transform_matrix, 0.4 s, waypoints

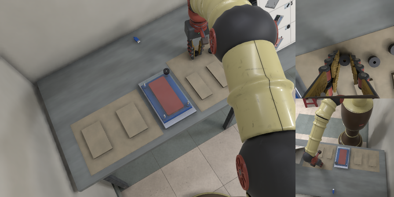R 506 -598 27, 0 1 -100, -67 -74 -1, 24. Base. Camera 236 -27 900, 33 -29 -90, -82 -55 -13
matrix: 0.741 -0.672 -0.001 0.506 -0.672 -0.741 0.009 -0.598 -0.006 -0.006 -1.000 0.027; gripper: 0.024
base: 0.000 0.000 0.000

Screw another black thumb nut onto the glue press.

matrix: 0.920 -0.392 -0.002 0.505 -0.392 -0.920 0.007 -0.589 -0.005 -0.006 -1.000 0.084; gripper: 0.014
